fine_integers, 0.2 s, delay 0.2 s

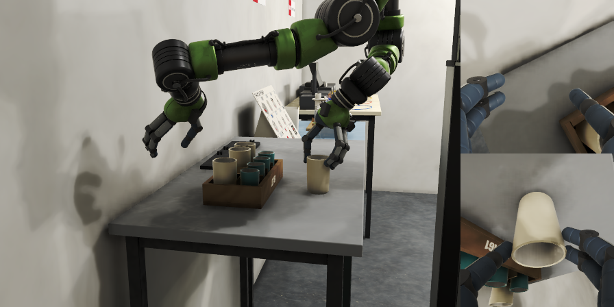R 300 59 83, 32 32 -89, -70 71 0, 53, tips 0 -35 146, 12 35 147, -12 35 147. L 650 179 147, 41 -43 -80, -72 -70 0, 72, tips 0 45 146, 12 -44 146, -12 -44 147. Base. Camera 452 1235 355, 6 -98 -21, -100 -5 -2
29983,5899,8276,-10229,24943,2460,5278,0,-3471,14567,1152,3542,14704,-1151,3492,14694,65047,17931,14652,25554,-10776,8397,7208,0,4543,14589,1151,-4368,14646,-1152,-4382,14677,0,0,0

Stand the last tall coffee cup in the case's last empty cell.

30347,5932,9658,-10400,24895,2493,3562,0,-2485,14426,1152,2911,14622,-1151,2793,14625,65046,17933,14650,25554,-10777,8395,7229,0,4537,14594,1151,-4404,14647,-1152,-4386,14676,-5,-15,1
